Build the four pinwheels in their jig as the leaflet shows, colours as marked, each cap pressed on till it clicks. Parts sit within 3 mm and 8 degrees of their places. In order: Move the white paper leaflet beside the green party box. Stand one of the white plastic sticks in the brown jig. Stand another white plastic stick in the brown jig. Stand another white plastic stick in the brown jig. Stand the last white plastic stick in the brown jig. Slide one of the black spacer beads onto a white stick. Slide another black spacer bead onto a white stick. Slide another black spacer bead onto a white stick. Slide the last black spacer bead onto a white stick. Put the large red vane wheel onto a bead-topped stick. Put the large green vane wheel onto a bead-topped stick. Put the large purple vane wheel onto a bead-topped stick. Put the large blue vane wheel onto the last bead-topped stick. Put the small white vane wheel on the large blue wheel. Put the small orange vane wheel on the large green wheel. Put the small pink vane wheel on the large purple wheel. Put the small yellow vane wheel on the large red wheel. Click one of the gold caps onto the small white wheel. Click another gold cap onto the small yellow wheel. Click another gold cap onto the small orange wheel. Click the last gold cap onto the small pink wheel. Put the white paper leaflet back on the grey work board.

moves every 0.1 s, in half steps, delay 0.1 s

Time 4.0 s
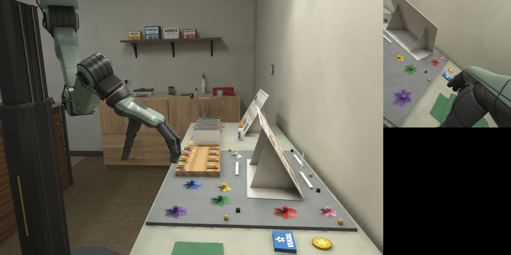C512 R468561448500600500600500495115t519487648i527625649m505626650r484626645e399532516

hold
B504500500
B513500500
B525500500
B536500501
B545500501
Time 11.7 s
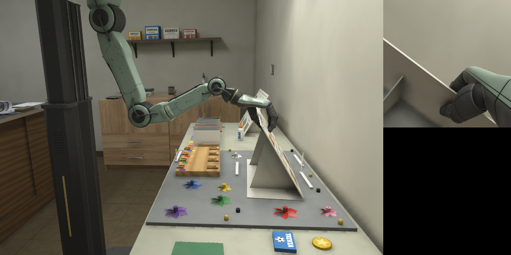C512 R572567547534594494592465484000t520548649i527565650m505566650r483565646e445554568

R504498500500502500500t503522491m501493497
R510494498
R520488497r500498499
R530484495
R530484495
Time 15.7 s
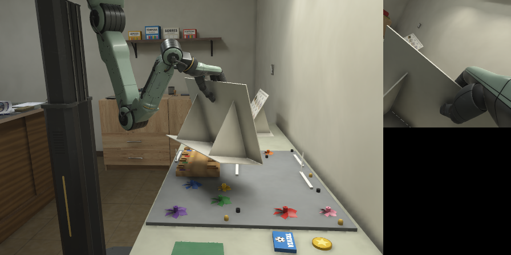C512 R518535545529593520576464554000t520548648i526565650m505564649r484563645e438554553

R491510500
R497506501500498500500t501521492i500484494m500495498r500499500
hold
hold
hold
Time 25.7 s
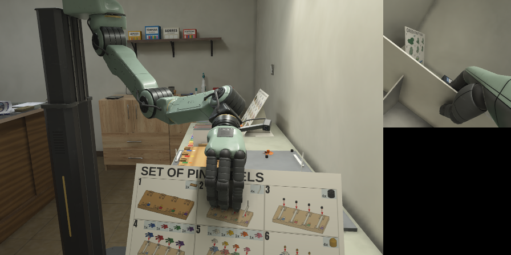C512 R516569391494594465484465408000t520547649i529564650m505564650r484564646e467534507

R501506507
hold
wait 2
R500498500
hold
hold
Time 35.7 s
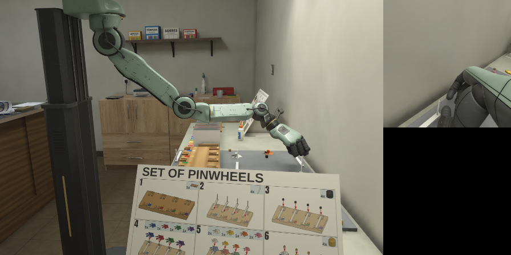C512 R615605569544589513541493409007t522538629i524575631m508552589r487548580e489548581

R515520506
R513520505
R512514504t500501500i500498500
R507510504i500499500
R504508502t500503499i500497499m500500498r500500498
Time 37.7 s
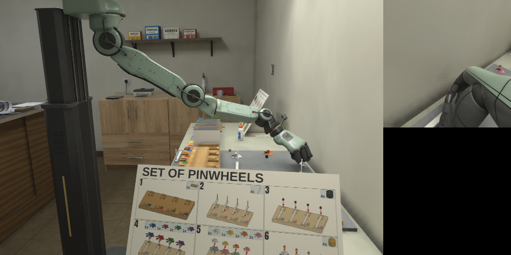C512 R620612571544589513541493409000t522545628i525563630m508552584r487548575e498536582

R500478500m500500496r500501497
R500468500500498500500
R496466503500496500500m500500496r500501497
R488468505500494500500
R477472513500490500500m500501497r500501497
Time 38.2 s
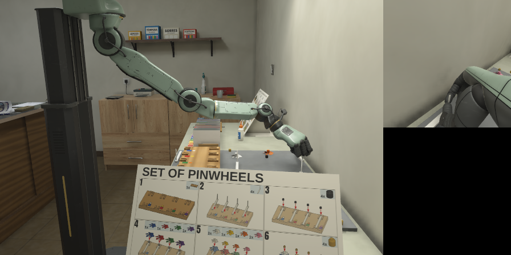C512 R619605572544589514543493410000t522545628i525563630m508552578r487550570e494542582

R467476519500484500500
R456480527500478500500
R447484531503474499500m500501499r500502499
R440488536503468499500
R434488539500464500500
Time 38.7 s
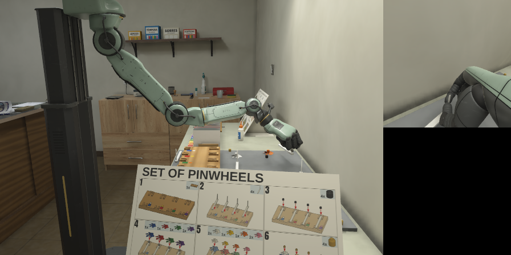C512 R608599579540589523559493420000t522545628i525563630m508553576r486551567e480557581

R428488541500462500500
R426488544502462501500
R426490544502462501500
R426490544502462501500
R426492544502462501500
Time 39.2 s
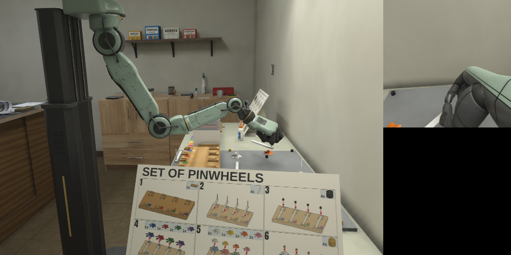C512 R587596591531589534583493445000t522545628i525563630m508554576r486552567e461569579

R428492545502462501500
R428494545502462501500
R426494544502460501500
R426494544502460501500
R428494545501462503500
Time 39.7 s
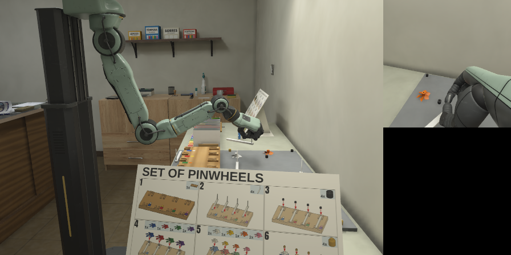C512 R567593604517589543597492477000t522545628i525563630m508554576r486552567e447575577

R428496545501462503500
R428496545502462501500
R425498546502462501500
R425500546501462503500
R431500545501462503500
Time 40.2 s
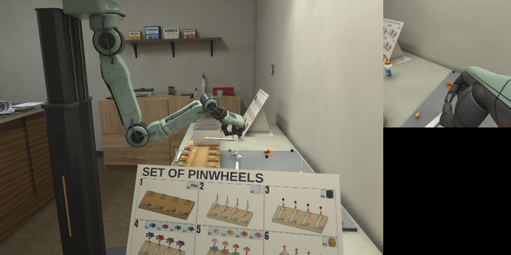C512 R546592616502589545599492512000t522545628i525564630m508554576r486552567e437578577

R434502542501464503500
R443504535502470501500
R454506530502476501500
R468510521501482503500
R483512511501488503500
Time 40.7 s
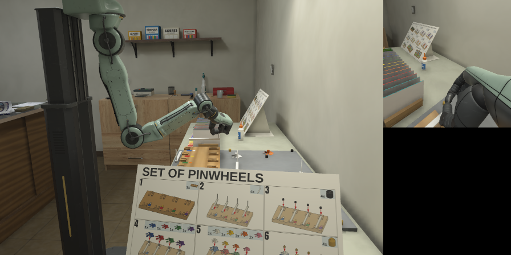C512 R529593626489589544592492539000t522545628i525564630m508554576r486552567e431579577

R493512505
hold
hold
hold
R500502500
R497506501501498498500
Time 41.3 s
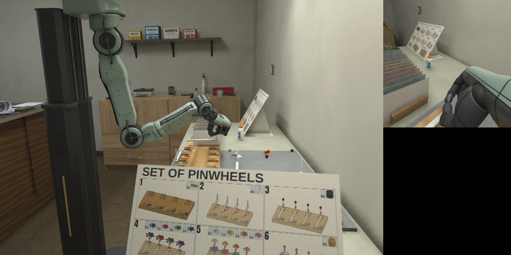C512 R528594627487589544591493542000t522545628i525564630m508554576r486552567e431580577

R497514501501498494500
R496520500500500491500
R496518500499502493500
R497514501500502496500
R497512501500502496500
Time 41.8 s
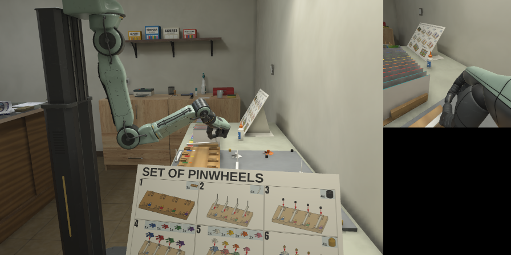C512 R527598627491589544590489542000t522545628i525564630m508554576r486552567e426580576

R500512500501504498500
R500510500501504498500
R498510499499502497500
R497508501498502495500
R497506501
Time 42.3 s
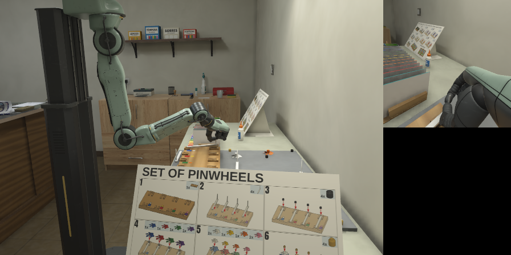C512 R527601627494590544591486540000t522545628i525564630m508554576r486552567e423580576

R496504500500500496500
R496504500500498496500
R496504500500498500500
R493504501
R497506501500500504500
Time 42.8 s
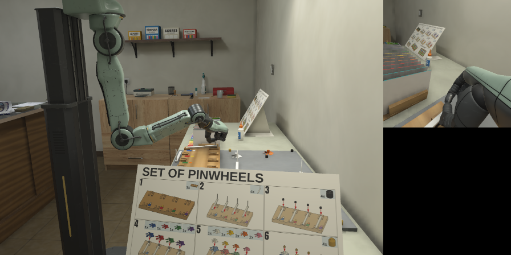C512 R526603627497590544590483540000t522545628i525564630m508554576r486552567e420581576

R500510500501500507500
R503510499501500507500
R503510499501500507500
R503508499501500507500
R503508499502500505500
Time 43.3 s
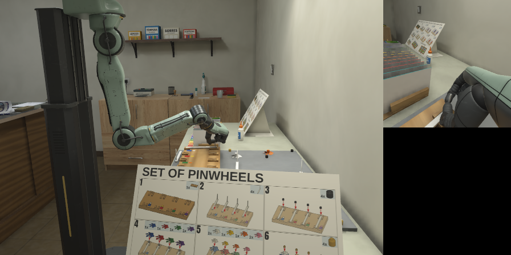C512 R526605627492589544591489540000t522546628i525564630m508554576r486552567e423581576

R502504501501500503500
hold
hold
Rt500503499i500497499
Rt500501500i500499500
R500502500t500499500i500501500
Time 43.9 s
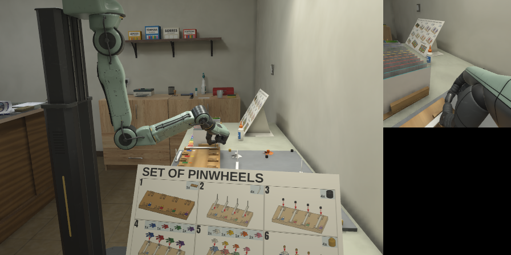C512 R526606627489589545591491540000t522545628i525564630m508554576r486552567e424580576

hold
Rt500498500i500501500
R500500500t500498500i500501500
R500492500t500494501i499506500m500500501r500500501
R501484498t500492501i498510500m500499506r500498505
R504478493500496500500t500494500i499508500m500498509r500499506
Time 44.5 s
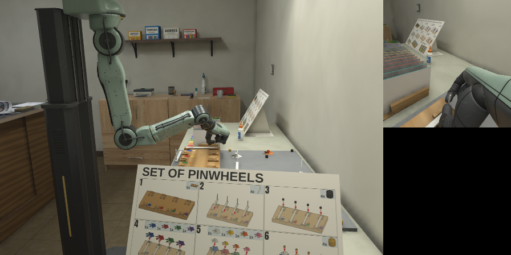C512 R526605627489589545591491540001t522541628i525568630m508554576r486552568e424580576

R510478485498492499500t500498500m500498509r500499506
R517486473497486501500i500501500m500500507r500499506
R523496462497482501500m500501505r500498505
R529500459498474499500m500500503r500498505
R532498458498468499500m500500502
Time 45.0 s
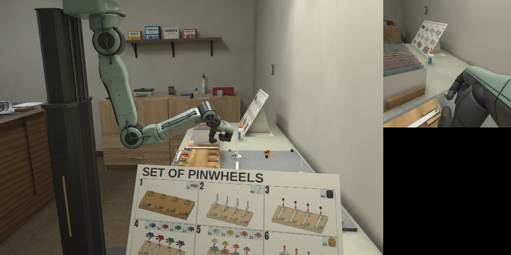C512 R530601620484590542585491551007t522537628i524575630m508552588r487549577e432579576

R535492460496464500500
R536488463496464500500
R536488463496464498500
R536492463496462498500
R536494463496462498500
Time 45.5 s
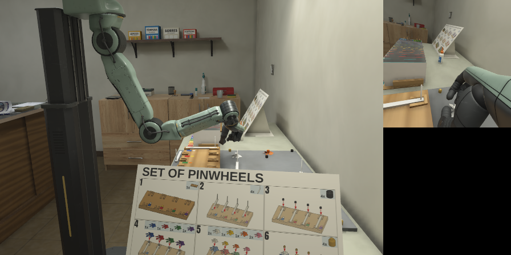C512 R539599609473591532563492577007t522537628i524575630m508552589r487548580e453573572

R534494462496464495500
R534494462496464495500
R536494463496462498500
R536498463497462496500
R534502462497464496500
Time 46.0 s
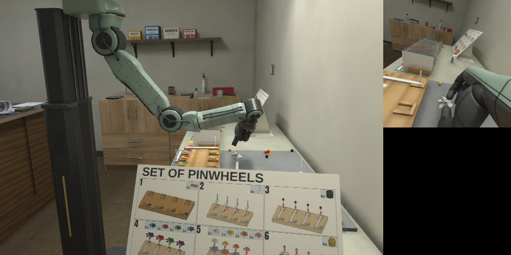C512 R548598598466592519531492595007t522537628i524575630m508552589r487548580e476560568

R531506464497468496500
R524506468497470496500
R516510474497476496500
R509512482497484496500
R503514490499492497500
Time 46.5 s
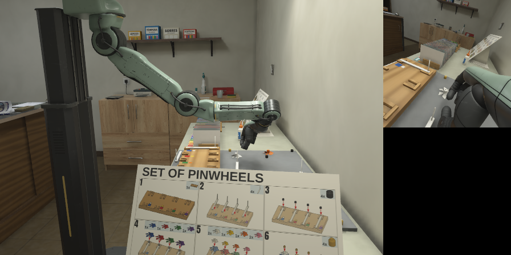C512 R555601589465593508504493600007t522537628i524575630m508552589r487548580e493543565

R500512496498496499500
R497508496
hold
hold
hold
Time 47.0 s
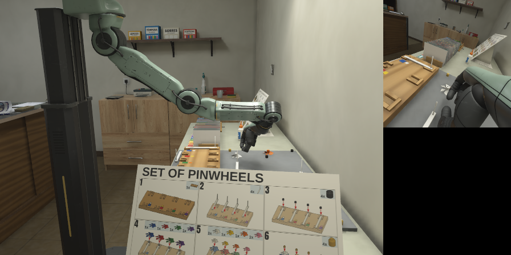C512 R555603588466594506501494600007t522537628i524575630m508552589r487548580e495540564

R497504501
R493510501501498498500
R487520500501496498500
R480526499t500501500i500499500
R480528499502498501500
R482526499t500503499i500497499m500500499r500500499
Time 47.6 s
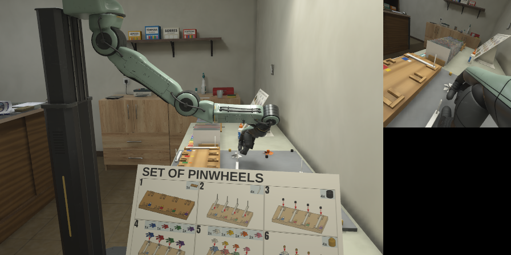C512 R552607587466594506499494600007t522537628i524575630m508552589r487548580e492544565

R487522500500498500500t500502500i500498500m500500501r500500501
R491516500t500504500i500495500r500500501
R495510502t500503501i500496501r500500501
R496508500i500495500
Rt500503500i501495500
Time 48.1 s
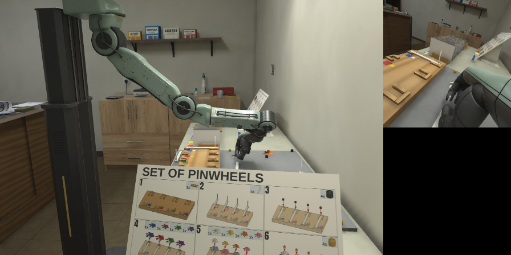C512 R549612587466594506498493600001t522541628i524570631m508552590r487548580e490546565

Rt500503500i501495500
Rt500504500i501495500
Rt500504500
Rt500500499i500499499
Rt500502498i500497498m500500498r500500498
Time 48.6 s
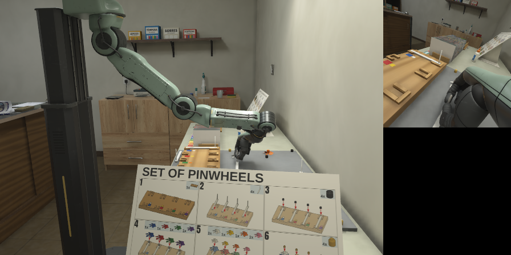C512 R548612587466594506498493600000t522545629i525564631m508552590r487548580e490546565

Rt501505497i501495497m500499496r500500496
Rt501506497i501494497
R500498500t501506497i501494497m500500496r500500496
R504492500m500500496r500500497
R509484500m500500496r500500497
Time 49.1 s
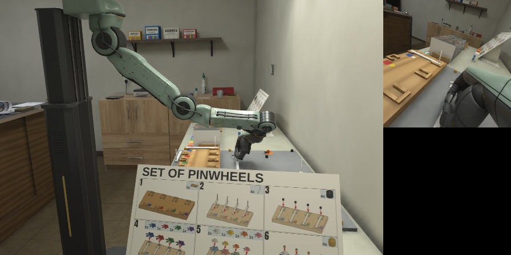C512 R548612587466594506498493600000t522545628i525563630m508552585r487549575e490546565

R515468501m500500496r500500497
R521456502m500500496r500501497
R521456502500506500500
R514464503500512500500m500500496r500501497
R506470506499518502500
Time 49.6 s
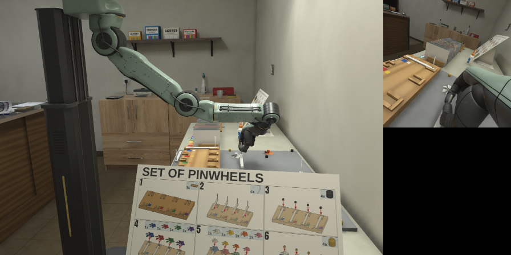C512 R553603588466594507501493600000t522545628i525563630m508552579r487549571e493543565

R500474509499522502500m500501498r500501497
R492476511500528500500
R484476512500534500500m500502499r500502498
R480478512499538502500
R477480513502538501500
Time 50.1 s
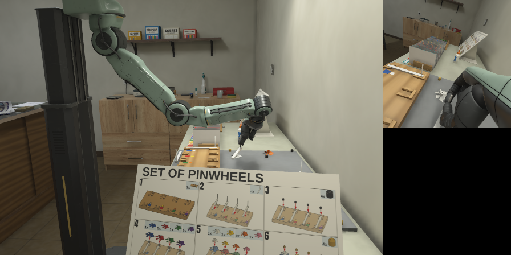C512 R552595591469594514527494596000t522545628i525563630m508553576r487551567e483553565

R475486514502538501500
R473492513502538501500
R473494513500538500500
R470496513500538500500
R470498513502538501500
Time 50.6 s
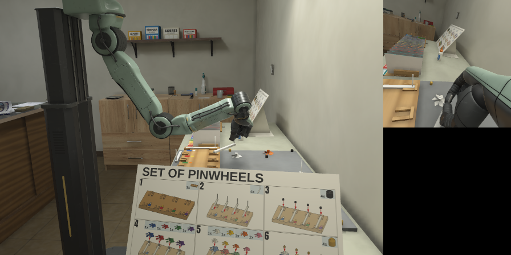C512 R545592595476594525559494580000t522545628i525563630m508554576r487552567e466566566

R468500513502538501500
R468500513500538500500
R468500513500538500500
R470500513500536500500
R470500513500536500500
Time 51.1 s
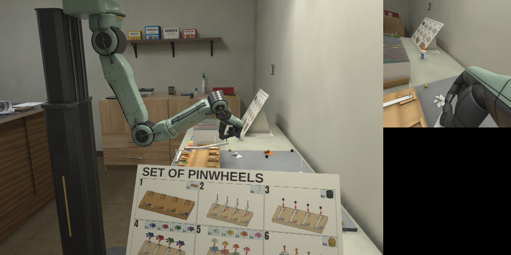C512 R537592598487594532584494553000t522545628i525563630m508554576r487552567e446576570

R468500513500538500500
R468502513500538500500
R470504513500534500500
R473504513500530500500
R479506509500526500500
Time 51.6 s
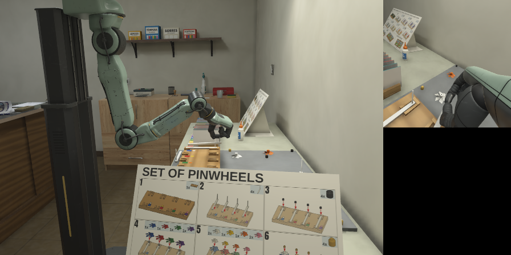C512 R529592602499594535597493521000t522545628i525563630m508554576r487552567e427580574

R485508508500520500500
R491512504500512500500
R495514502500506500500
R497508501
hold
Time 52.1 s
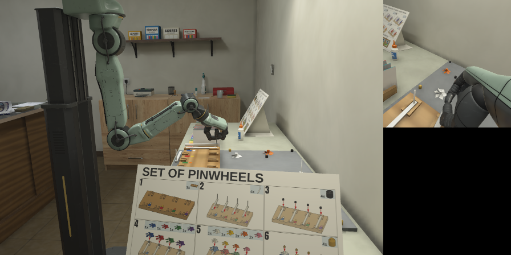C512 R526595603504594535599493508000t522545628i525563630m508554576r487552567e417581575

hold
R498504499498502499500
R497508501499504497500
R495512502499506493500
R494516499499506488500
R494518499498504490500
